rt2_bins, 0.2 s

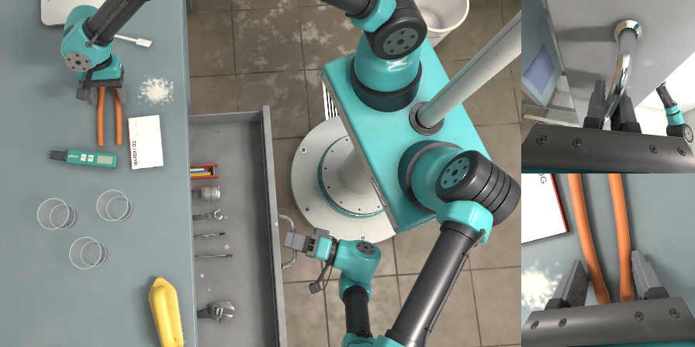R 686 -344 174, 16 45 -88, 94 -34 0, 57. L 414 143 51, 78 -63 -6, 5 -3 100, 11. Camera 519 184 1374, -8 -17 -98, -92 39 1

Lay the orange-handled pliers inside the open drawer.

0 128 128 128 128 128 128 139 128 128 128 128 128 128 254
